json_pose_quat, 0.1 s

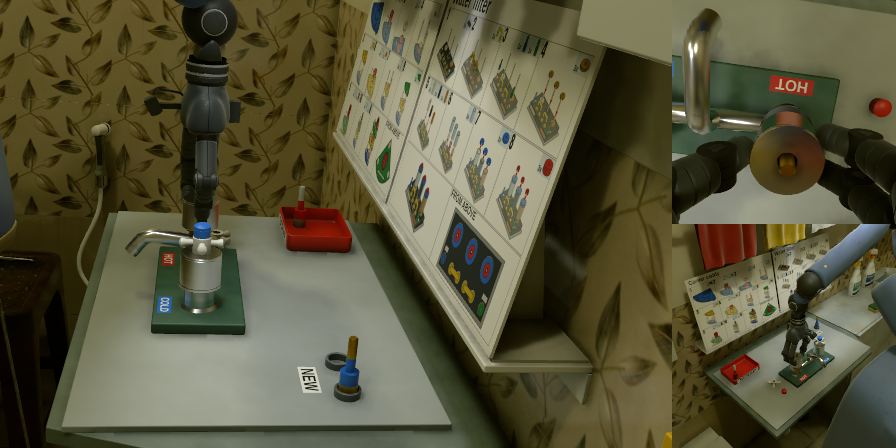R 501 64 121, 0 -1 -100, -36 93 -1, 44, tips 0 -33 176, 15 33 178, -15 34 178. Camera 816 -1072 510, -9 94 -33, 99 13 10
{"arm": {"position": [0.501, 0.064, 0.121], "rotation": [0.003, 0.182, -0.983, 0.004], "gripper": 0.044, "thumb": [0.000, -0.033, 0.176], "index": [0.015, 0.033, 0.178], "middle": [-0.015, 0.034, 0.178]}}

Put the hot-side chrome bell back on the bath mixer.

{"arm": {"position": [0.502, 0.065, 0.105], "rotation": [0.002, 0.182, -0.983, 0.003], "gripper": 0.029, "thumb": [0.000, -0.019, 0.172], "index": [0.015, 0.023, 0.175], "middle": [-0.015, 0.021, 0.175]}}
